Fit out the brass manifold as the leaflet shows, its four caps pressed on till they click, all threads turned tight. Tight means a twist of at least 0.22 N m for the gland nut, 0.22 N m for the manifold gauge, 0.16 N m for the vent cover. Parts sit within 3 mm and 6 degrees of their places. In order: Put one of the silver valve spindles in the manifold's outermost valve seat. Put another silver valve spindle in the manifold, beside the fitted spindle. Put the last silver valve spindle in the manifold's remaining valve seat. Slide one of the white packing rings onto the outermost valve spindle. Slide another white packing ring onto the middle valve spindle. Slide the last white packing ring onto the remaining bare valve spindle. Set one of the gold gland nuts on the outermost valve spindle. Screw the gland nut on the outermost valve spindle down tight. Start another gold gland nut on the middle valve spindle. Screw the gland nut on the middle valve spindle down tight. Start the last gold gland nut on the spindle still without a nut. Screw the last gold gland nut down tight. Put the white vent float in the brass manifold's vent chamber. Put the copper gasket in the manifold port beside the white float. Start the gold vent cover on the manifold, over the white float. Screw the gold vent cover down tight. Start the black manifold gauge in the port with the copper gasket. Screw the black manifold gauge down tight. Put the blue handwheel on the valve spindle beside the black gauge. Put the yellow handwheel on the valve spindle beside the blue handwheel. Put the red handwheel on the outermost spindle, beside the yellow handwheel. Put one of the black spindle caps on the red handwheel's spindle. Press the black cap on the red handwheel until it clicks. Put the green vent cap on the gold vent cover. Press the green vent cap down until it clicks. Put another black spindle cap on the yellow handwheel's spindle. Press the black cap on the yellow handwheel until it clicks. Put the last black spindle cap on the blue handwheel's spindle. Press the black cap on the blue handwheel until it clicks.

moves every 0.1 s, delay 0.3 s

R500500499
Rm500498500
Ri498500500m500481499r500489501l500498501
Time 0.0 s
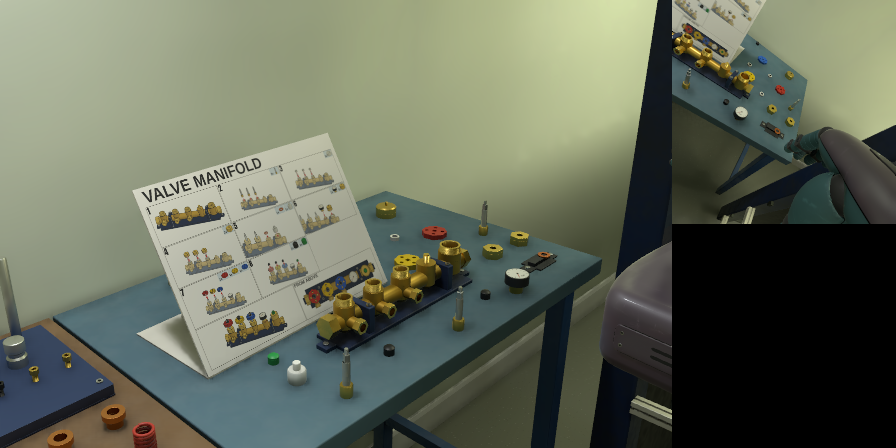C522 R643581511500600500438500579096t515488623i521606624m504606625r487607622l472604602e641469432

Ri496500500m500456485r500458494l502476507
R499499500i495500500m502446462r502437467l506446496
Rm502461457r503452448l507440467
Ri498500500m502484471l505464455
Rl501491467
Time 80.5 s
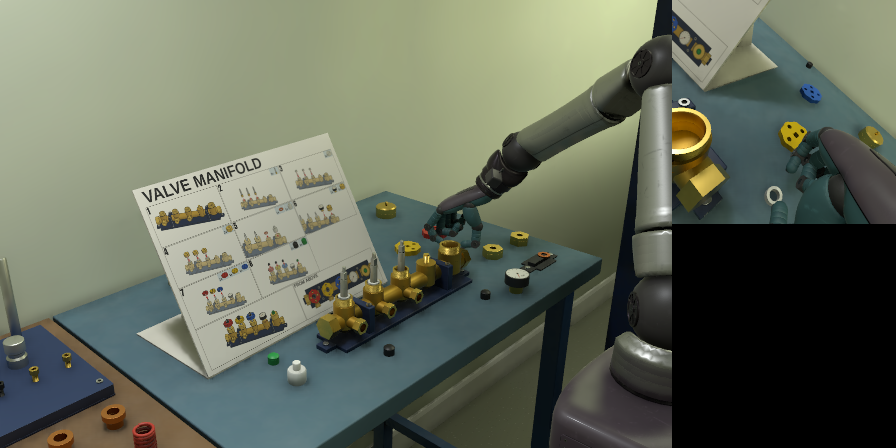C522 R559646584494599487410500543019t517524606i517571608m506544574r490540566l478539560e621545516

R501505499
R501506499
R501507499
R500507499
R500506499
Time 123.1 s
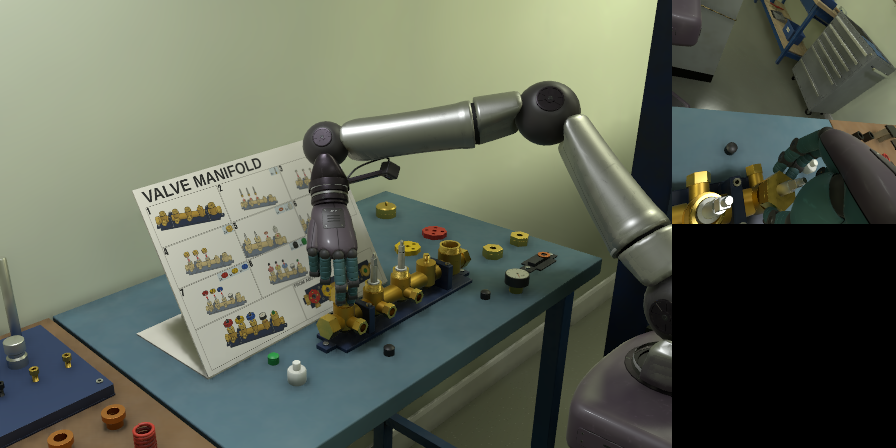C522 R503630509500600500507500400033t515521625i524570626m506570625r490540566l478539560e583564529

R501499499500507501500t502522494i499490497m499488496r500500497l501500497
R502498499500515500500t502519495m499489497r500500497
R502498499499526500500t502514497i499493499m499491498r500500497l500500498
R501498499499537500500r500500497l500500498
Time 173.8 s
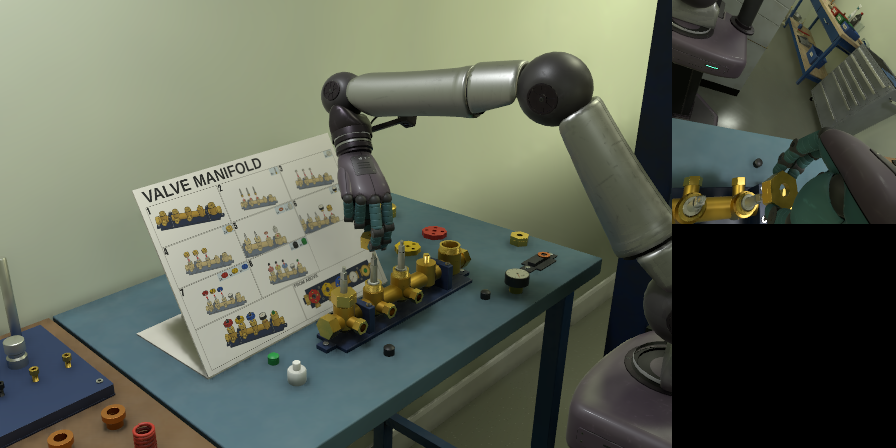C522 R515613521500600500526500404027t515525624i524568625m505568625r490543556l478541551e575548496

hold
hold
R502499500
R503499501i497485495
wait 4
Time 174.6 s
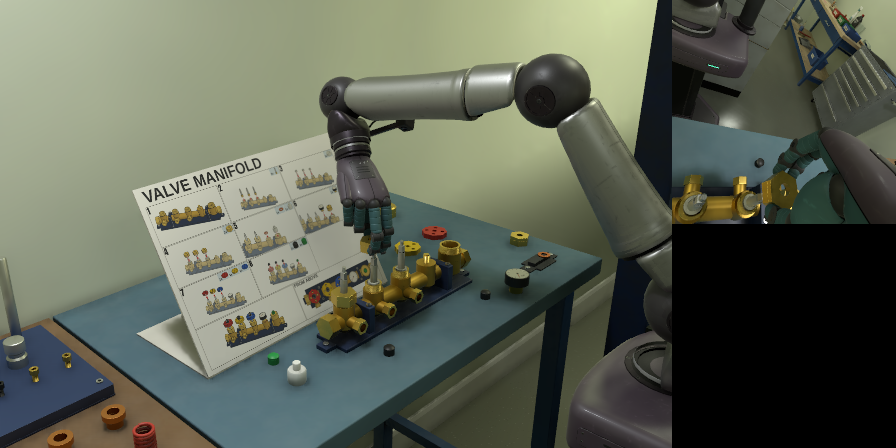C522 R515614521500600500527500404027t515525624i523567625m505568625r490543556l478541551e574548496

R502499500
R503500502
R504501502
R504503502
R503505501
R502506500
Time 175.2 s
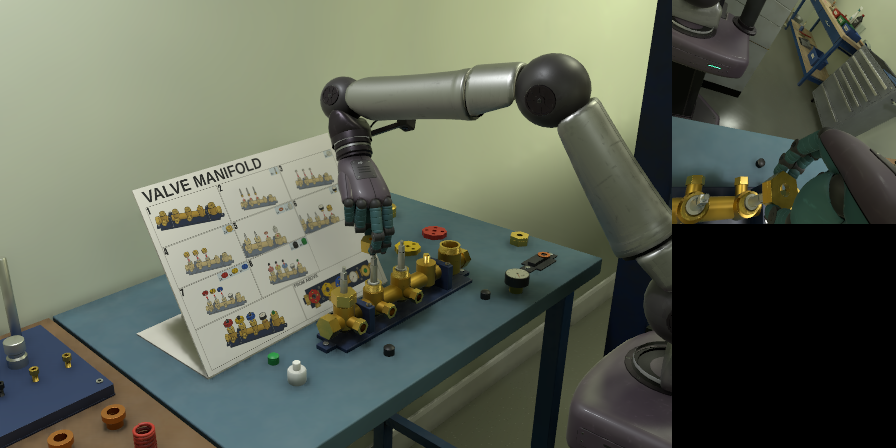C522 R516614521500600500527500404027t515525624i523567625m505568625r490543556l478541551e574548496

R501506500
R501506500
R501506500
R502506500
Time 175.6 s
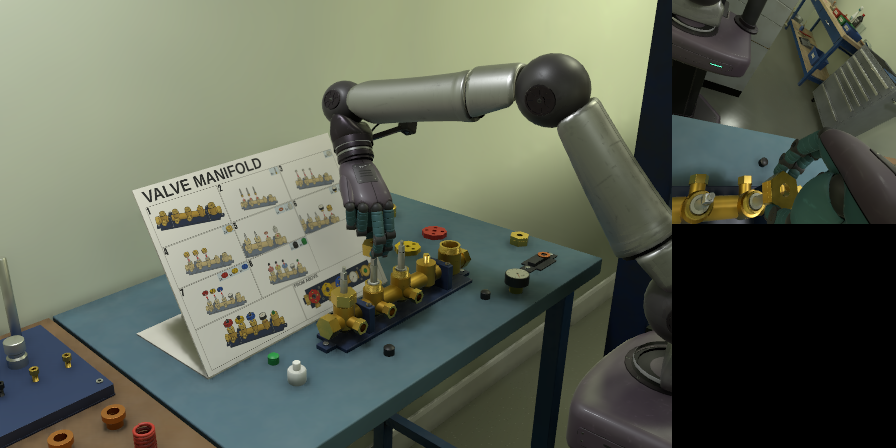C522 R516616522500600500527500404027t515525624i523567625m505568625r490543556l478541551e574548496

R502505500
R502505500
R501506500
R501506500
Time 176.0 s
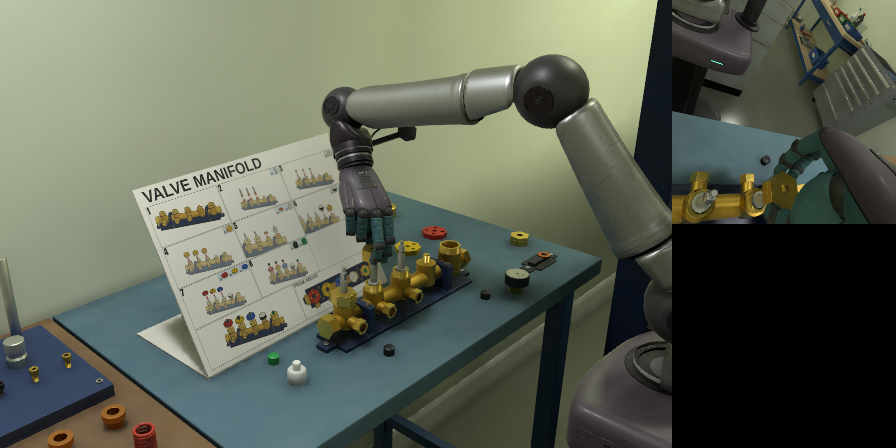C522 R516619522500600500527500404027t515525624i523567625m505568625r490543556l478541551e574548497

R501506500
R502506500
R502506500
R502506500
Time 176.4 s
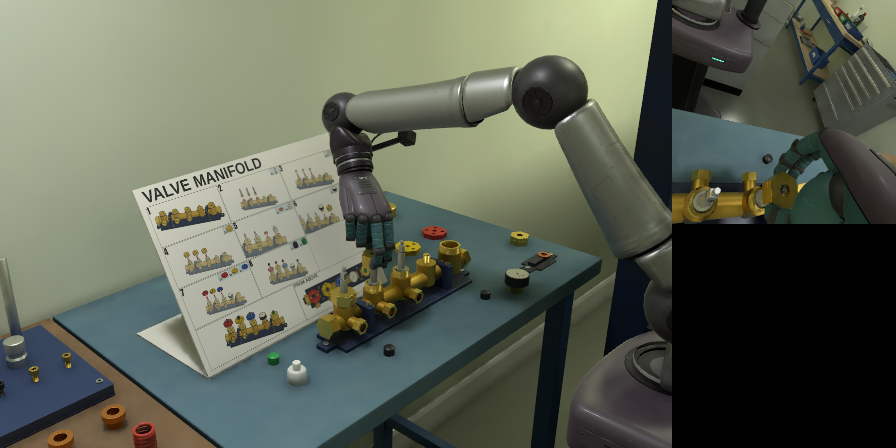C522 R516621522500600500527500404027t515525624i523567625m505568625r490543556l478541551e574549497

R501506500
R501506500
R501506500
R502506500
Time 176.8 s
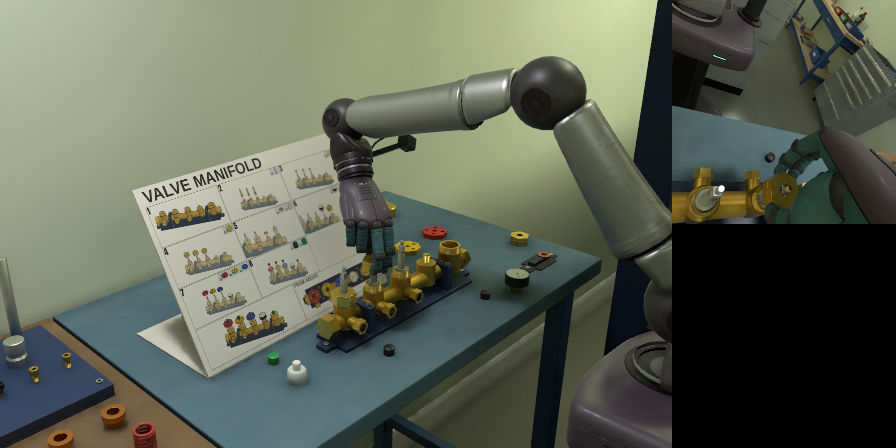C522 R516623522500600500527500404027t515525624i523567625m505568625r490543556l478541551e573549497

R502506500
R501505500
R501505500
R501505500
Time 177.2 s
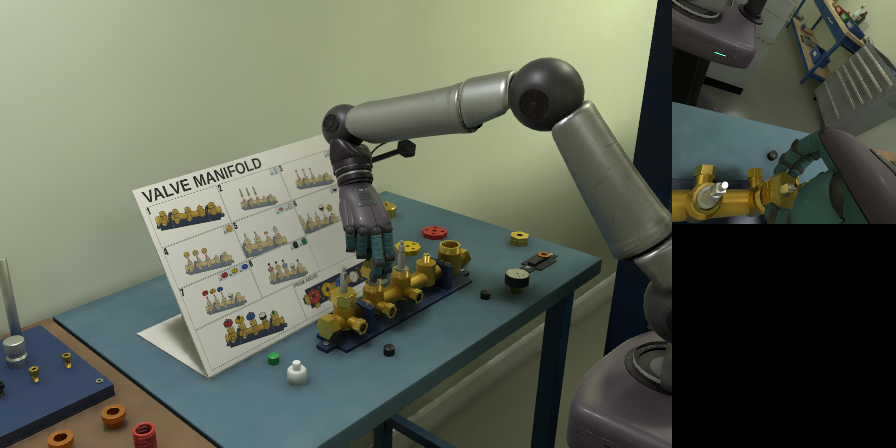C522 R516626522500600500527500404027t515525624i523567625m505568625r490543556l478541551e573550498

R501506500
R501506500
R502506500
R502506500
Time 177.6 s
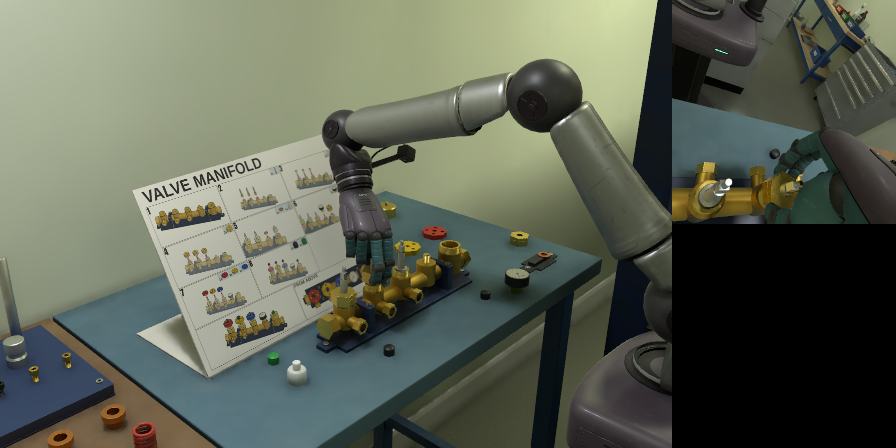C522 R516628522500600500527500404027t515525624i523567625m505568625r490543556l478541551e572550498

R502505500
Rt502529490m501484493
R501499500
hold
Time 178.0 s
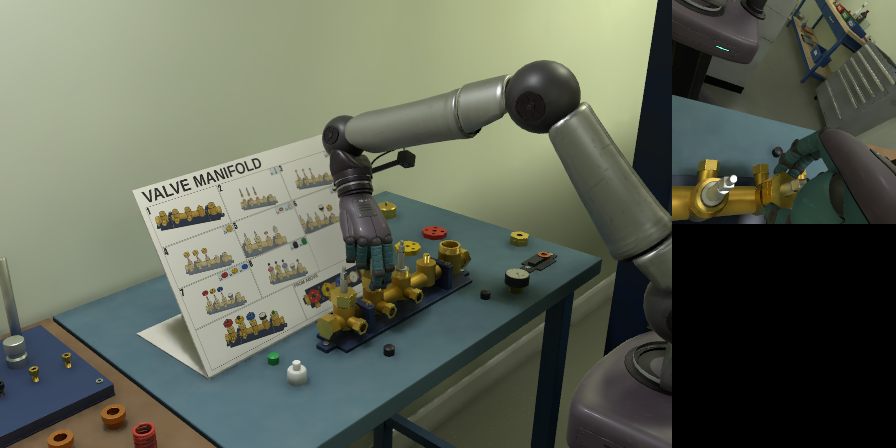C522 R516630522500600500527500404027t515525624i523568625m505568625r490543556l478541551e572551498

hold
hold
hold
hold
R502499500500505500500
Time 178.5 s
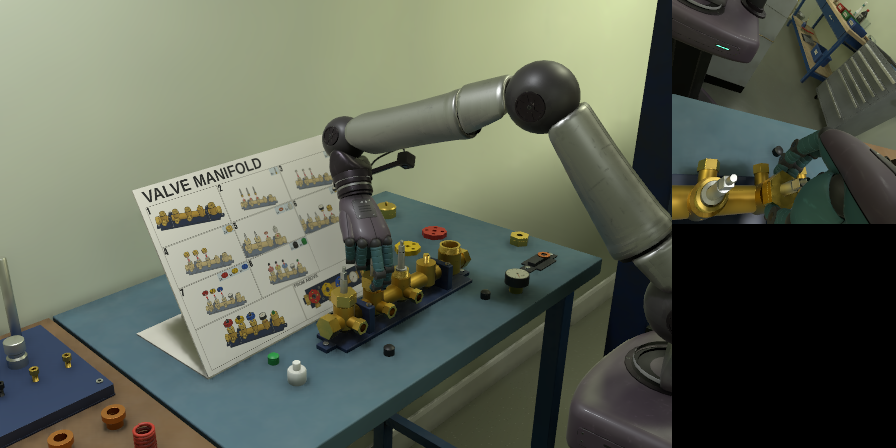C522 R516631522500600500527500404027t515525624i523567625m507568625r490543556l478541551e572551498

R502499500500512500500t501526492i499487496m499486495
R502499500500523501500t501524492i499488496m499487495
R501499500499533501500t502522494i499489497
R501499499499546501500t502521494i498490497m499488495
R501499499499556500500
R501499499500563500500t502520495m499489496e533474474
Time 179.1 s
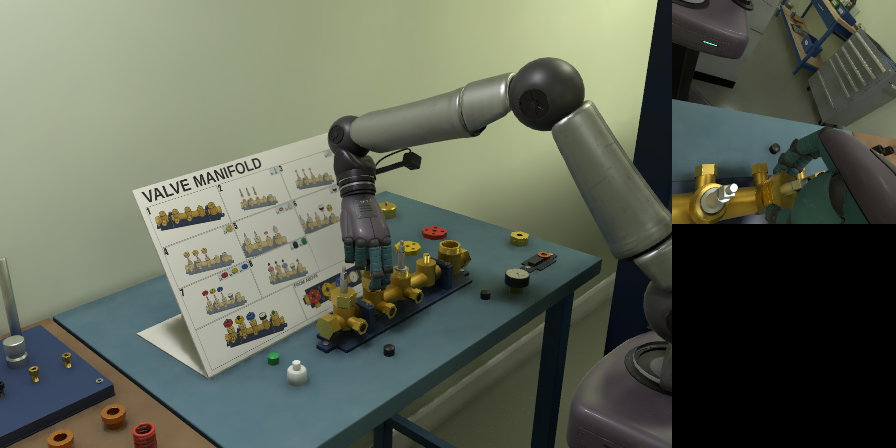C522 R516631522500600501509501400027t514525624i524567625m507568625r490543556l478541551e575548497

R501499499500565500500i499491497
R501499499500565501500
R501499500500565501500t503520495m500489496
R501499500500564501500
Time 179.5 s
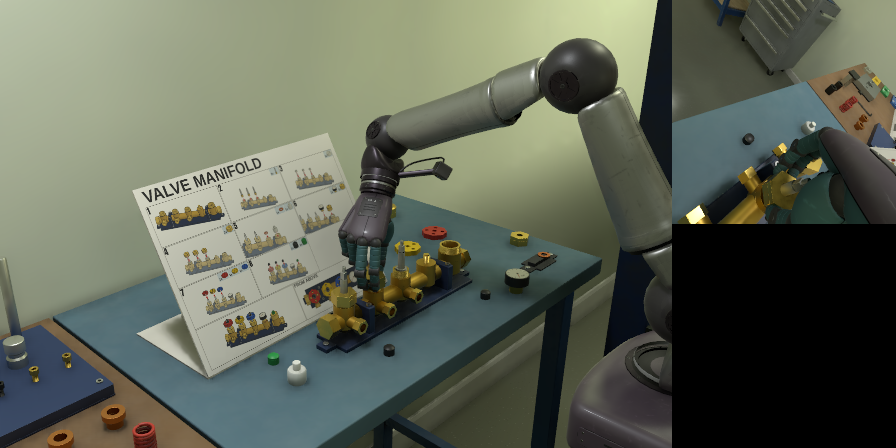C522 R516631521501600500445501416028t514525624i523567625m506568625r490543556l478541551e586539490

R501499500500563501500t503519495
R502499500500555501500
R502499500500545501500
R502500500501538501500
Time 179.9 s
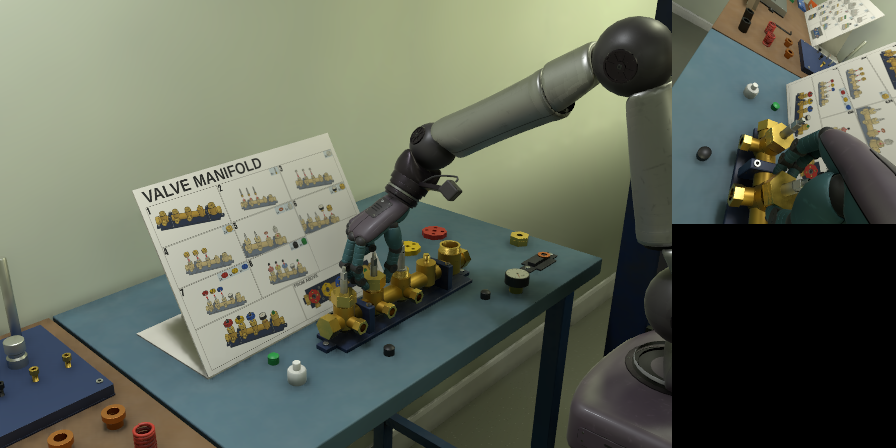C522 R516631521501600500402501479028t514525624i524567625m506568625r490543556l478541551e599533478

R501500500501536500500e500500474
R501500499501535500500
R501500499500535500500
R501500500500535500500e477511453
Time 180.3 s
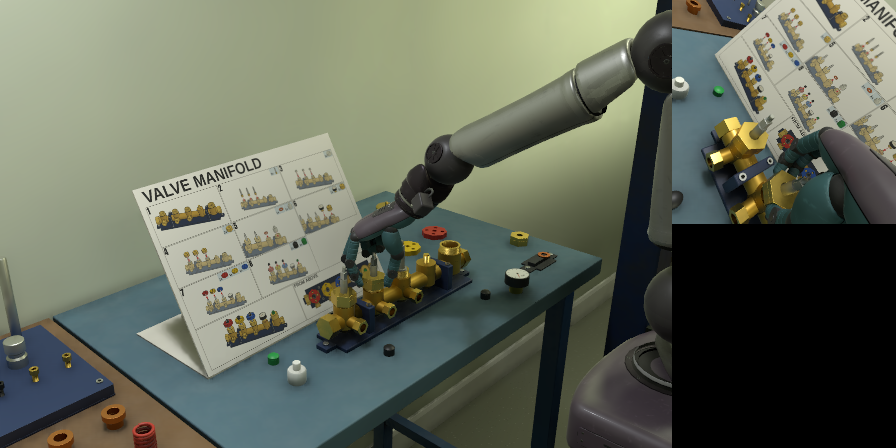C522 R516631521500600499406500535028t515526624i524568625m506569625r490543556l478541551e604532471

R501500500501540499500t504517496
R501500500501550499500
R501499500501559499500
R501499500501564499500
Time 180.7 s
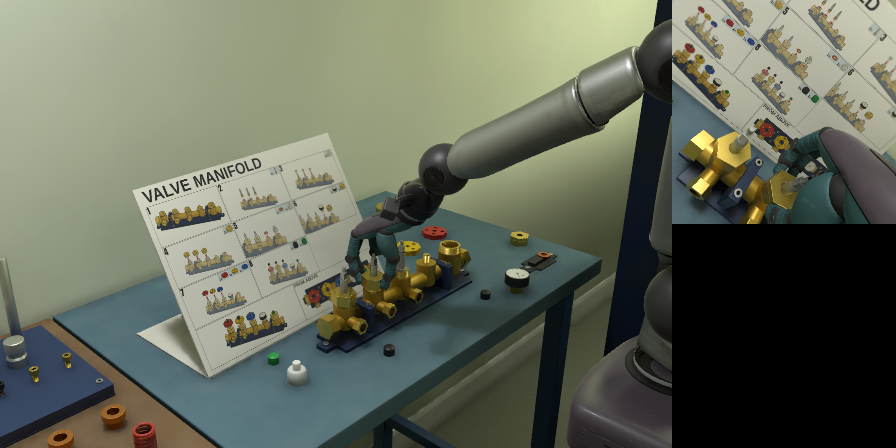C522 R515631521499600498429501571028t515525624i524568625m506569625r490543556l478541551e597535456

R501499500501566499500
R501499500501566499500t501518495
R501499500501566499500
R501499501500566499500
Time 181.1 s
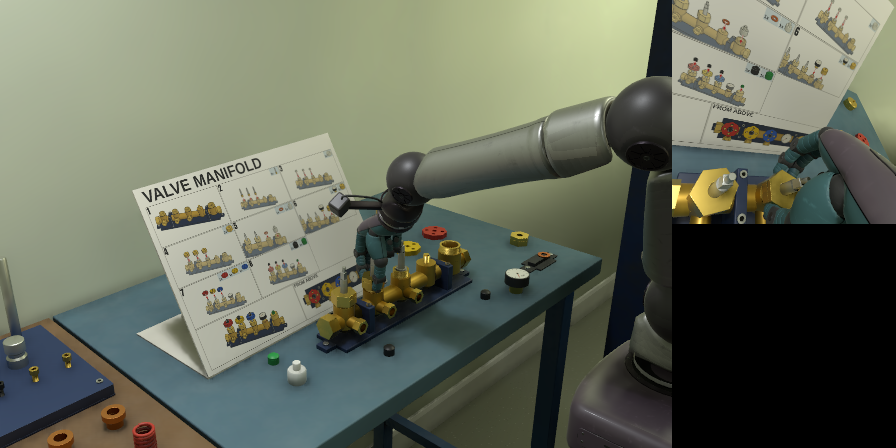C522 R515631521499600499482501598028t516525624i524568625m506568625r490543556l478541551e582547436

R502499501499565499500
R502499501499565499500
R502499500499561499500
R502499500499552499500
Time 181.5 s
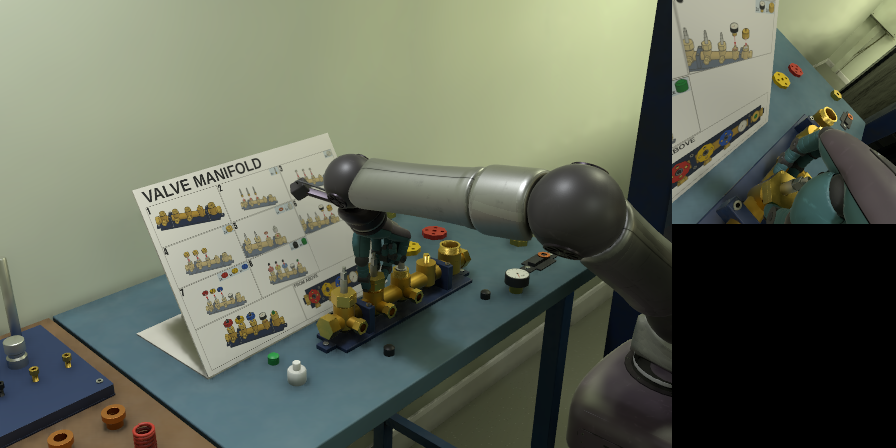C522 R515631522498600500558501582028t516525624i524568625m506568625r490543556l478541551e561567432

R502499500499537499500
R502499500499521499500
hold
hold
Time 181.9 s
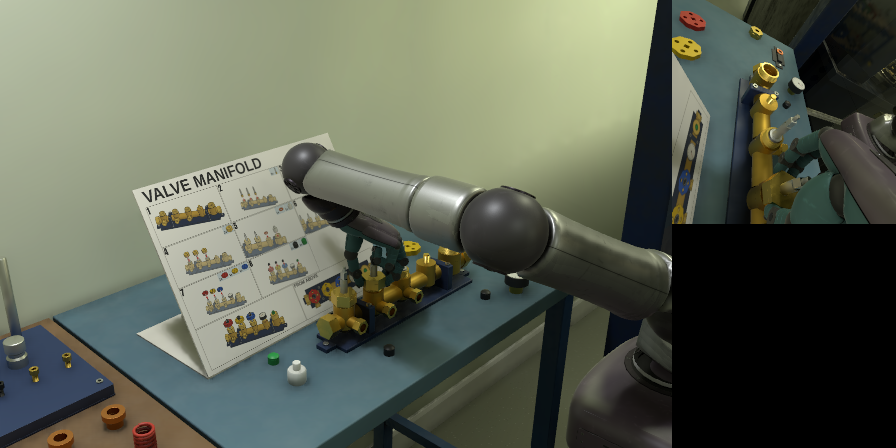C522 R515631522499600501599501516028t516525624i524568625m506568625r490543556l478541551e546578449

hold
R502499500500498500500t501514497i499493499m500492498
R502499500500495500500t500505499i500498499m500497499
R502499500500487500500t500499500i500501500m500501500
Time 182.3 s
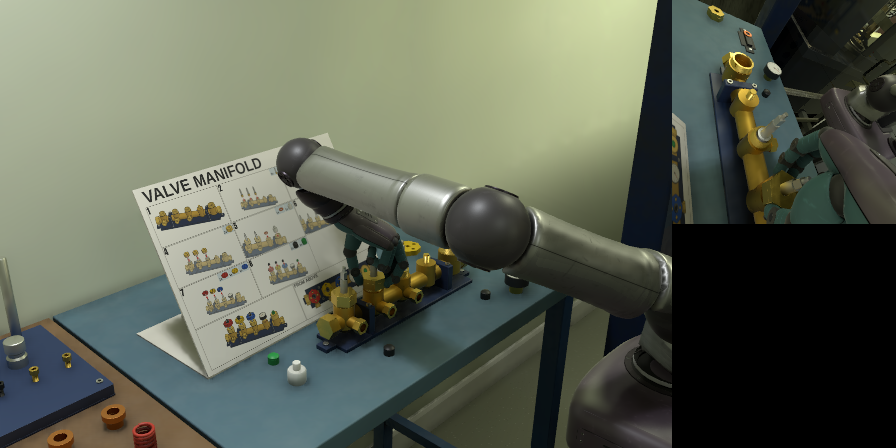C522 R515631522500600500600500503028t516525624i524568625m506568625r490543556l478541551e545579451

R502500500500477500500t500497500i500503500m500503500
R501499500501461500500t500496500i500505500m500505500
R502499499501447500500t499493500i500508500m500508500r500500503l500499501
R502498499501438500500i500506500m500506500r500499504l500498505
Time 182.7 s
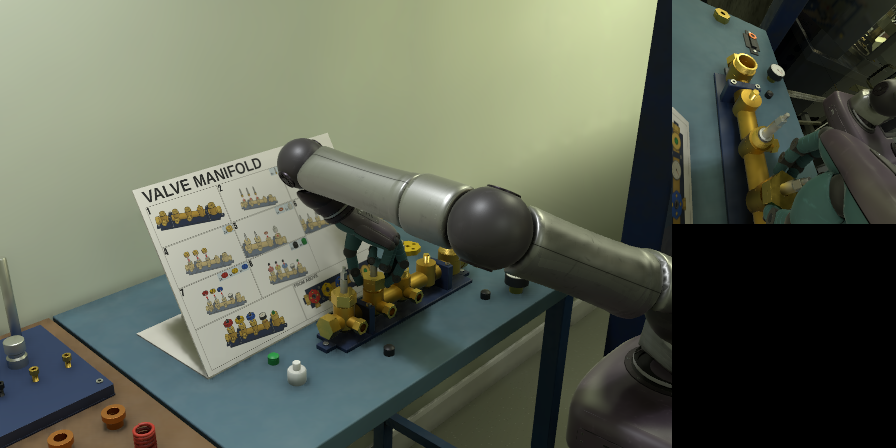C522 R516631522500600500600500509030t516523624i524569625m506569625r490543556l478541551e546578450

R502498499501434500500t499497500r500498507l500499504
R501499500501433500500r500499504
R501499499501433500500r500501503l501500502
R501499499501433500500r500500502
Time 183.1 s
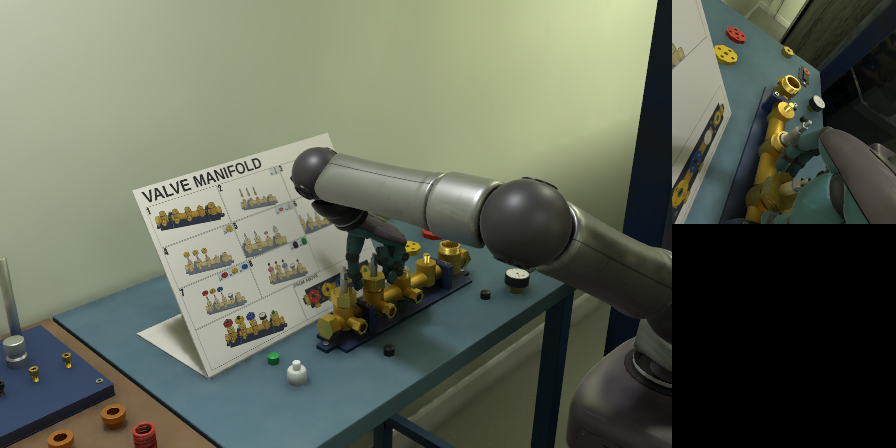C522 R516631522499600499573501568046t515516624i524577625m506577625r490542559l478540554e559567435

R501499499501433500500l500500502
R501500499501433500500l500500502
R501501499501435501500r500499501
R500499499501444502500r500499501
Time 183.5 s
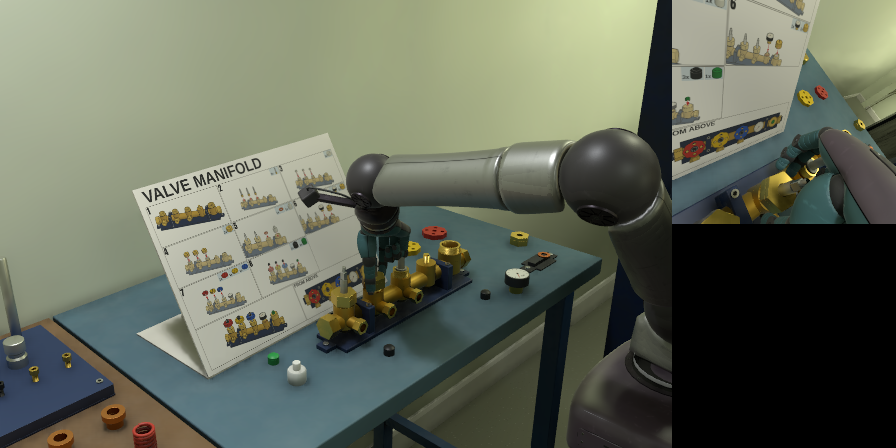C522 R516630522500600499502501600046t515516624i524577625m506578625r490541564l479540557e580549436

R500497500501455502500r500499501l500500501
R500496500501463502500r500500501
R501497500500466501500l500499501
R501497500500466501500
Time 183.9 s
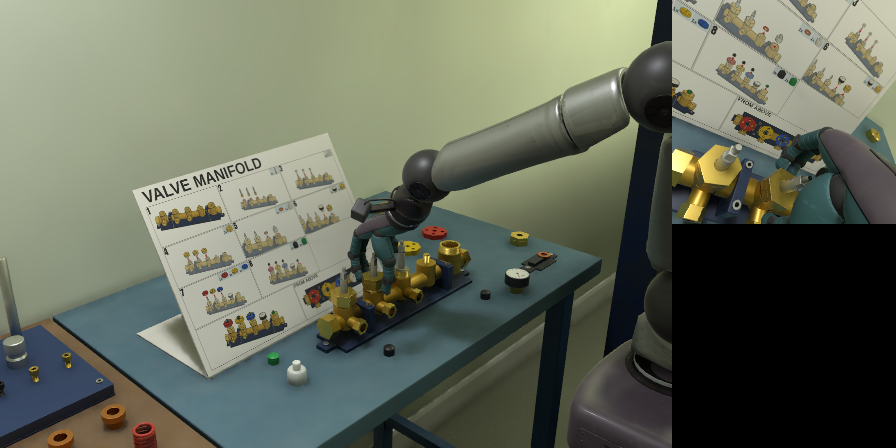C522 R516631522501600499434501575046t515516624i524577625m506578625r490540565l478540559e598534459

R501497500500465501500
R501497500500464501500e500500521
R501497500500461501500
R500498499499454501500
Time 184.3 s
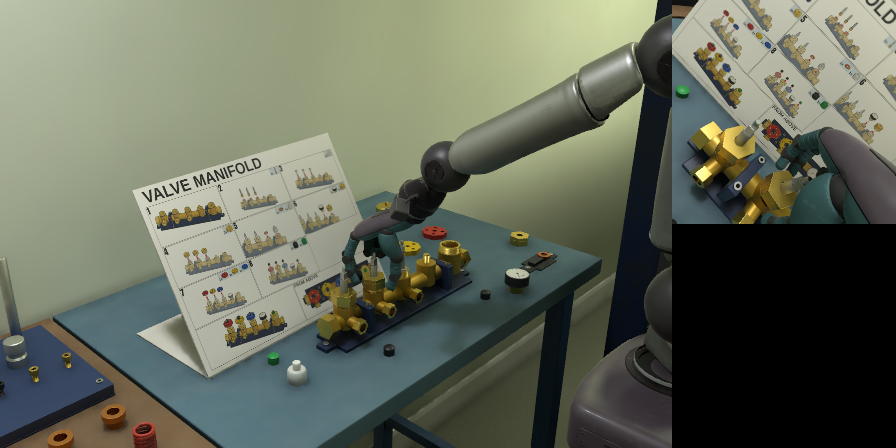C522 R516631521501600500409501542046t515516624i524577625m506578625r490540566l478539560e604532472

R500498500499447501500
R500499500499441501500
R501499500499436501500
R502499500499434500500
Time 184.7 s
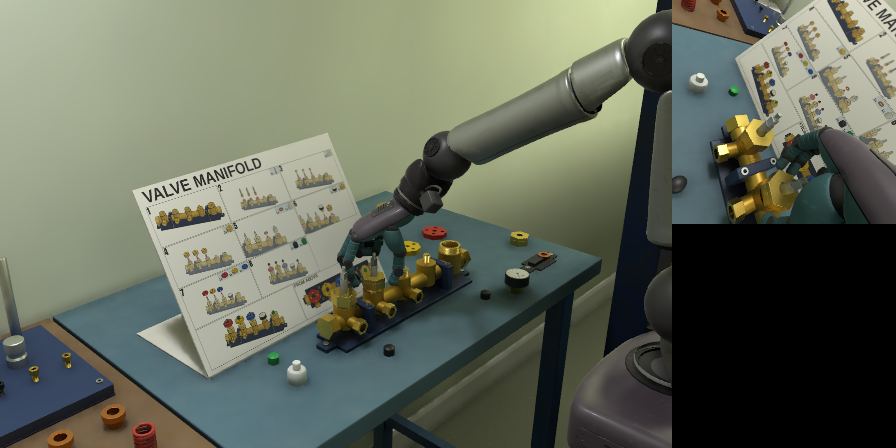C522 R516630521501600501400501494046t515516624i524577625m506578625r490540566l478539560e599533480

R503499500499433500500e460525534
R503499500499434500500
R503500499500433499500
R503500501500433499500
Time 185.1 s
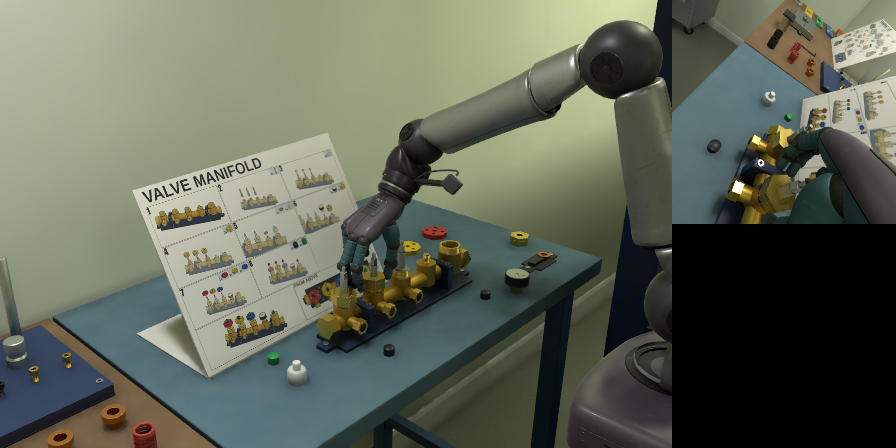C522 R515630521500600501432500427046t515516624i524577625m506577625r490540566l478539560e587539492

R503500501500435499500e465527513
R502500501500445499500
R502500500500457498500
R502499500501474498500
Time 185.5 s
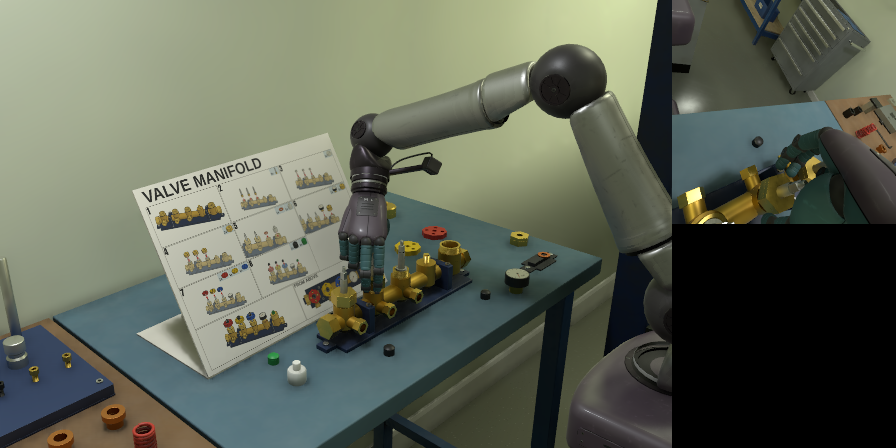C522 R515630521499600500506500400046t515516624i524577625m506577625r490540566l478539560e575549500

hold
hold
R501500500500499500500
R501500500
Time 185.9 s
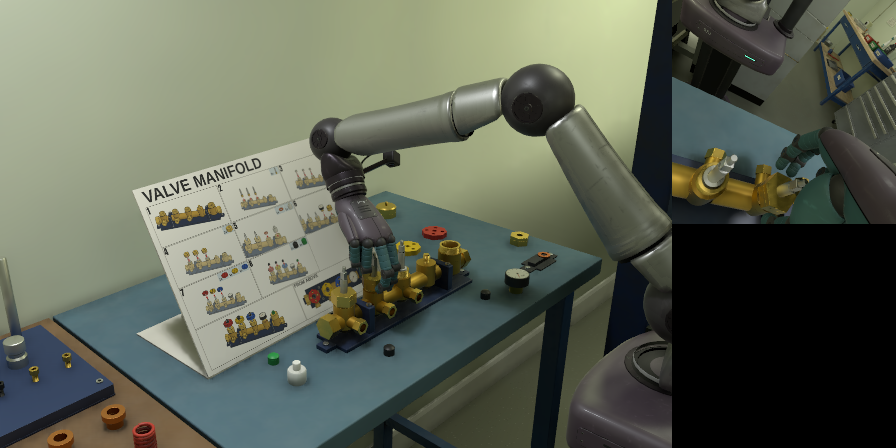C522 R516630521500600500551500414046t515516624i524577625m506577625r490540566l478539560e570552500

hold
Rt500505500i500496500m500496500
hold
Rt500505500i500496500m500496500
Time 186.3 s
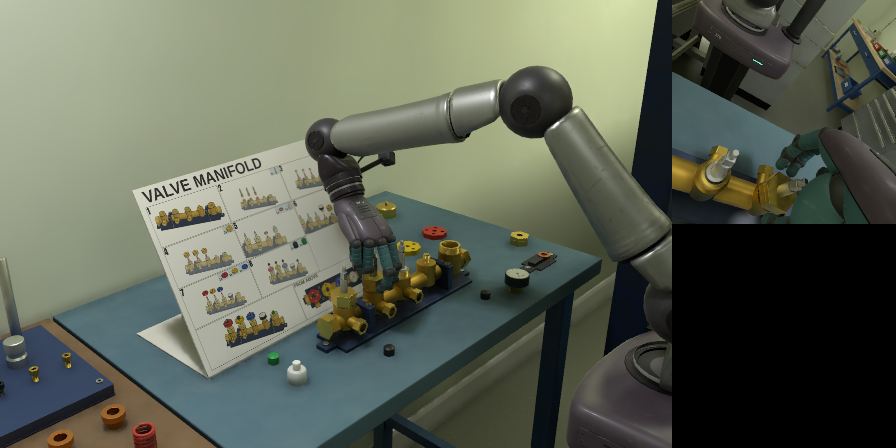C522 R516630521500600500553500415046t515516624i524577625m506577625r490540566l478539560e570553500

Rt500504500i500497500m500496500
Rt500504500i500497500m500496500
Rt500499500i500497501m500496501
Ri500497501m500496501
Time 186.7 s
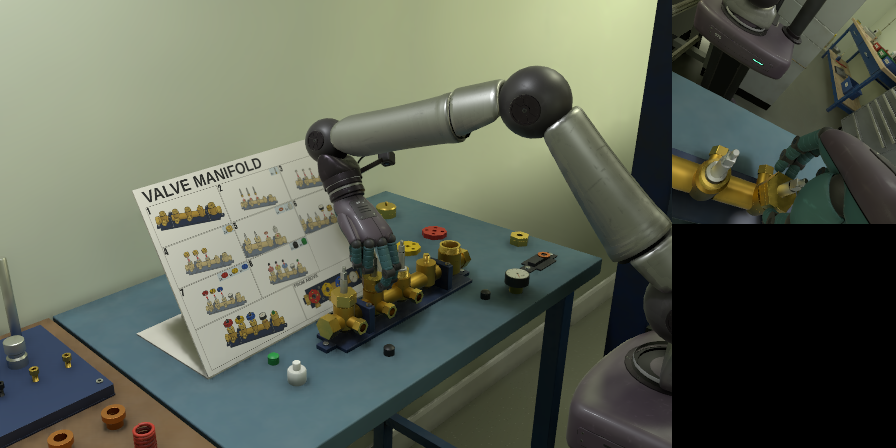C522 R516630521500600500553500415036t515521624i524572625m506572625r490540566l478539560e570553500

Ri500496500m500501500
Ri500494500
Rt500501500i500499500m500498499
Rt500509499i499496499m500493499r500500499l501500499
Rt501517496i499492497m500490497r500500497l501500497
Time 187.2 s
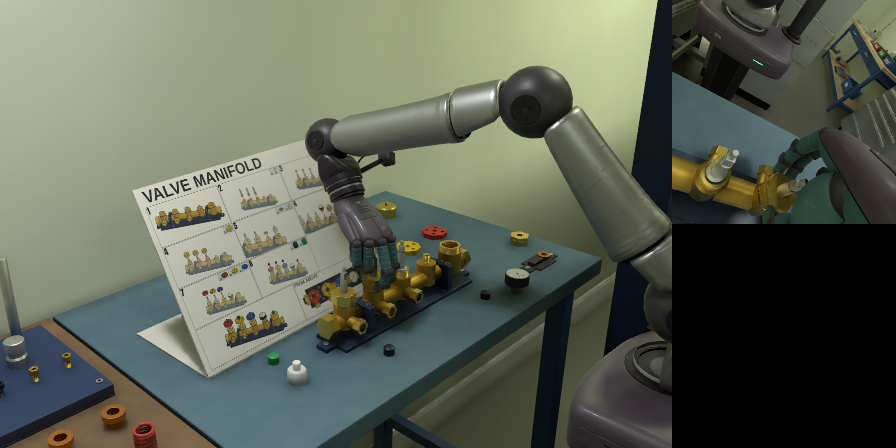C522 R516630521500600500553500415034t515520624i524568626m506570626r490540566l478539560e570553500

R501499500500501500500t502522494i498489496m499488496
R501499500500506500500r500500497l501500497
R502498500500512500500i499488497m499488496r500500497l501501497
R502498500500522500500m500488496
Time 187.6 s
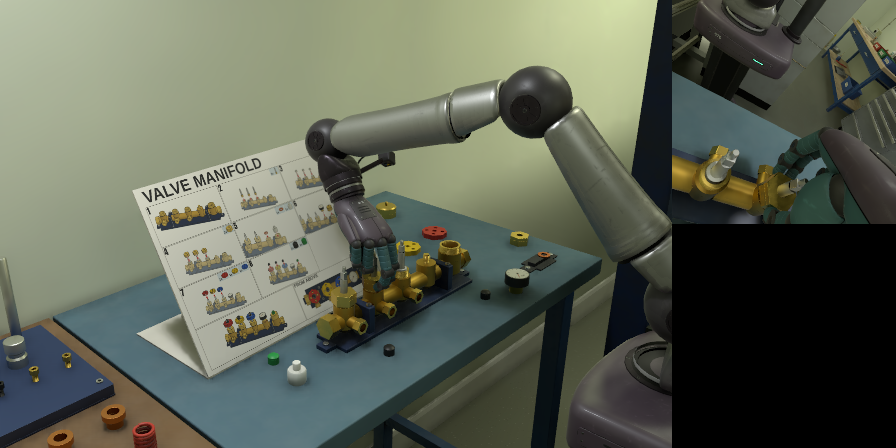C522 R516630521500600500552500415029t515523624i524567625m506568625r490540563l479539557e570553500

R501498500500532500500t501520495r500500497l500500498
R501498500500545501500i498490497l500500498
R501498500500555501500r499501497l500500498e526479490
R501498500499561501500
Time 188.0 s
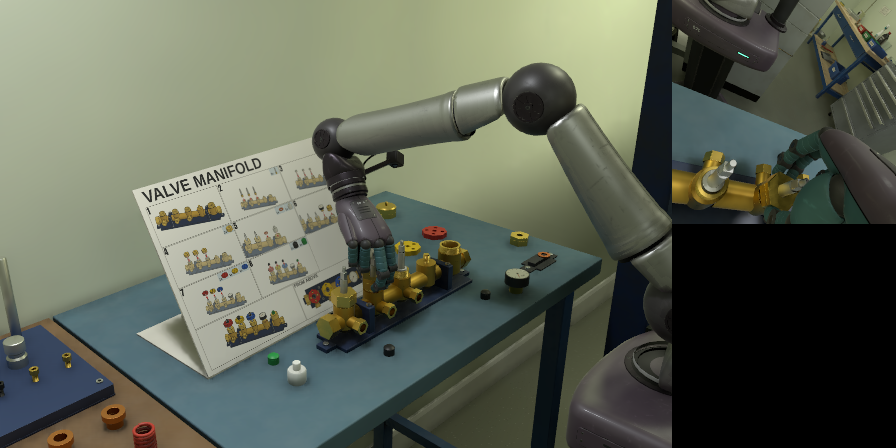C522 R516630521500600501532500405028t514523624i524566625m506567626r491540560l479540554e573551500

R501498500499563501500
R501498500499564501500t503521494r500501499l500501499
R501498501500564501500
R501498501500564501500e536478464
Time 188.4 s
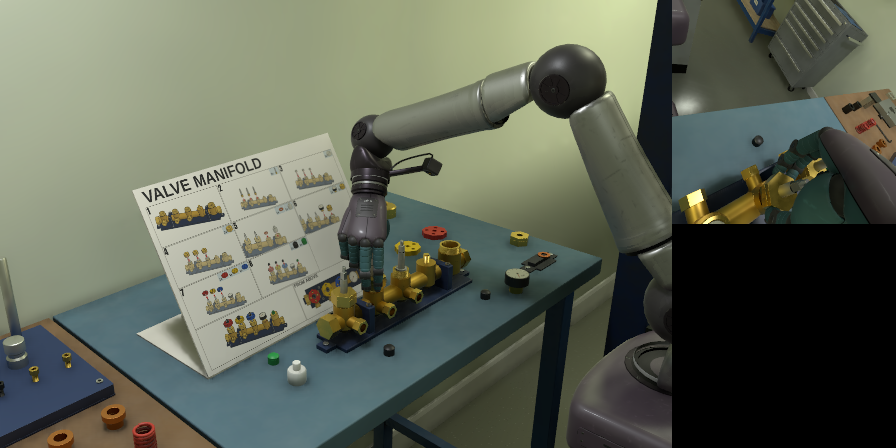C522 R515631521500600500464500407028t514523624i524566625m506567626r490541558l479540552e583543496

R501498501500564501500t504521495r500501499l500501499
R502498501500562501500
R502498500500558501500
R502498500501551500500
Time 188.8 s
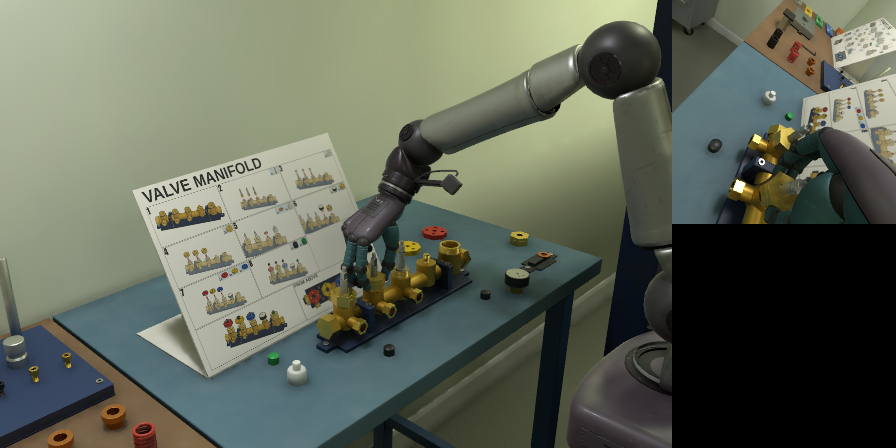C522 R515631521501600500409501459028t514523624i524566625m506567626r490542557l478541551e595535484

R502498500501543500500
R502498500501538500500
R502498500501535501500
R502499500501535500500t502519495i498488497m499487494r500501500e492502469
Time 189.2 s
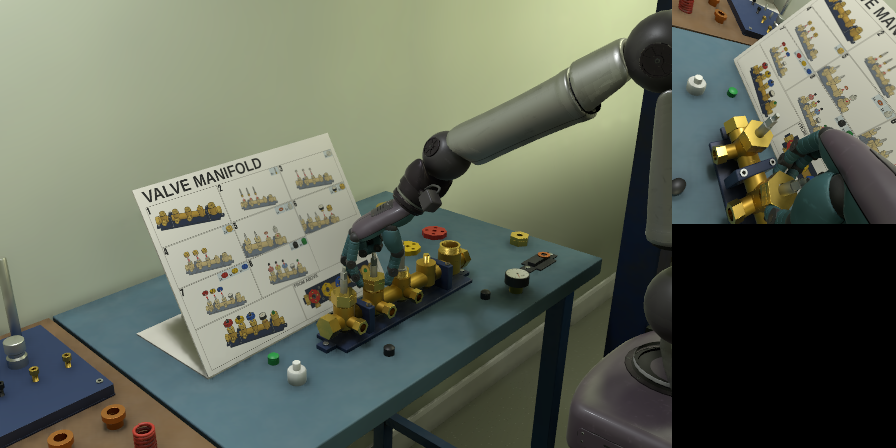C522 R515631522501600499403501523028t515524624i524567625m506568626r490542556l478542551e603532475

R501499500501535500500
R501499500501535500500
R502499500501539499500e469517445
R502498500501549499500
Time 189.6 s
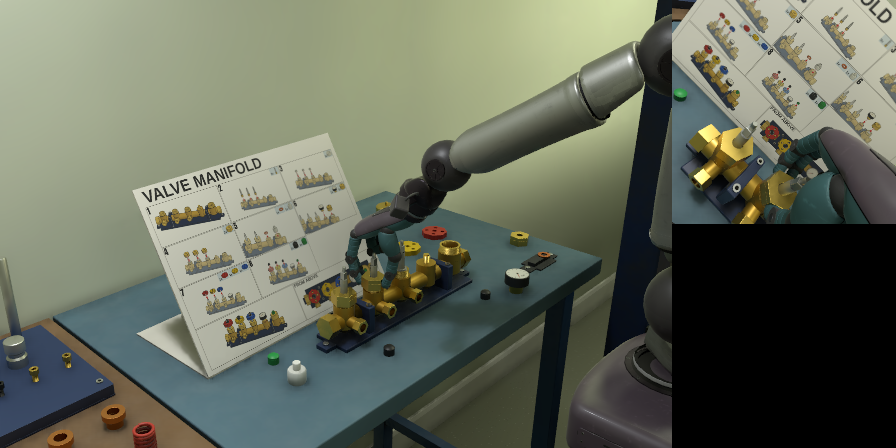C522 R515631522500600499421501561028t516524624i523567625m506568626r490543556l478542551e602532465

R502498500501558499500
R502498500502563499500
R502498500502564499500
R502498500501564499500t500519495i499488497m500488495
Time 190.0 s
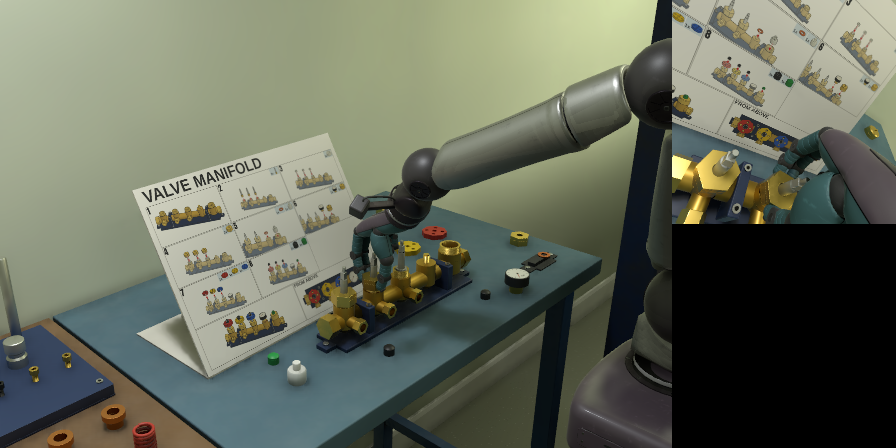C522 R515631522500600498465501594028t516524624i523567625m506567625r490543556l478542551e588541445

R502498500501564500500
R502498500500564500500
R502498499500564499500
R502498499499564499500
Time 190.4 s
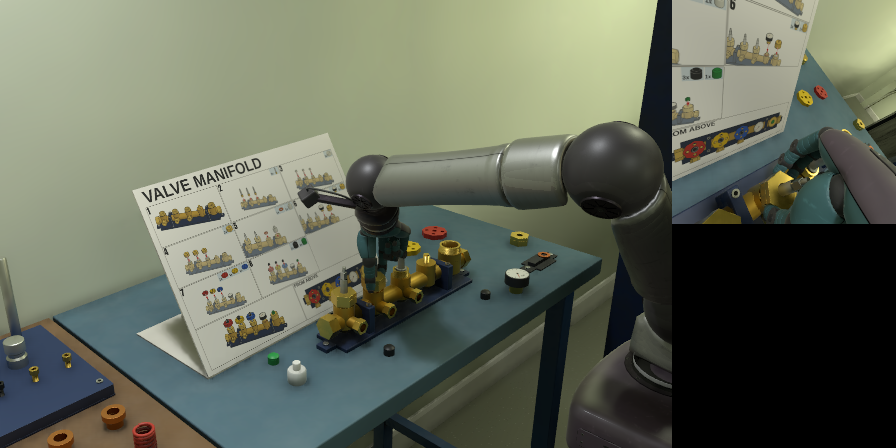C522 R516631522499600500532501595028t515524624i524567625m506567625r490543556l478542551e573555433

R502498499499560499500
R502498499499552500500
R502498499499538499500
R502498499499521499500
